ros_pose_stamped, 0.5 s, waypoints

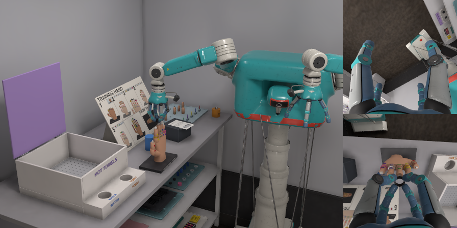R 392 -481 220, 3 -1 -100, 67 -74 2, 19, tips 0 -17 123, 17 0 123, 0 15 124, -16 0 123. L 489 147 350, 0 0 -100, 0 -100 0, 126, tips 0 73 123, 73 0 123, 0 -73 123, -73 0 123. Base. Camera 2021 205 921, -87 -33 -36, -36 93 0
right_pose: {position: {x: 0.3924, y: -0.4810, z: 0.2201}, orientation: {x: 0.934, y: 0.358, z: 0.012, w: 0.007}}
right_gripper: {position: 0.0192}
right_thumb: {thumb_x: 0.0000, thumb_y: -0.0173, thumb_z: 0.1232}
right_index: {index_x: 0.0168, index_y: 0.0000, index_z: 0.1231}
right_middle: {middle_x: 0.0000, middle_y: 0.0153, middle_z: 0.1238}
right_ring: {ring_x: -0.0163, ring_y: 0.0000, ring_z: 0.1232}
left_pose: {position: {x: 0.4888, y: 0.1471, z: 0.3496}, orientation: {x: -1.000, y: 0.000, z: 0.001, w: 0.000}}
left_gripper: {position: 0.1261}
left_thumb: {thumb_x: 0.0000, thumb_y: 0.0727, thumb_z: 0.1231}
left_index: {index_x: 0.0728, index_y: 0.0000, index_z: 0.1231}
left_middle: {middle_x: 0.0000, middle_y: -0.0728, middle_z: 0.1231}
left_ring: {ring_x: -0.0728, ring_y: 0.0000, ring_z: 0.1231}
base: {forward: 0.0000, left: 0.0000, turn_left: 0.000}

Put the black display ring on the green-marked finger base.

right_pose: {position: {x: 0.3923, y: -0.4806, z: 0.2080}, orientation: {x: 0.933, y: 0.359, z: 0.012, w: 0.007}}
right_gripper: {position: 0.0043}
right_thumb: {thumb_x: 0.0000, thumb_y: -0.0152, thumb_z: 0.1224}
right_index: {index_x: 0.0143, index_y: 0.0000, index_z: 0.1221}
right_middle: {middle_x: 0.0000, middle_y: 0.0116, middle_z: 0.1222}
right_ring: {ring_x: -0.0136, ring_y: 0.0000, ring_z: 0.1220}
left_pose: {position: {x: 0.4885, y: 0.1472, z: 0.3497}, orientation: {x: -1.000, y: 0.000, z: 0.000, w: 0.000}}
base: {forward: 0.0001, left: 0.0000, turn_left: 0.000}
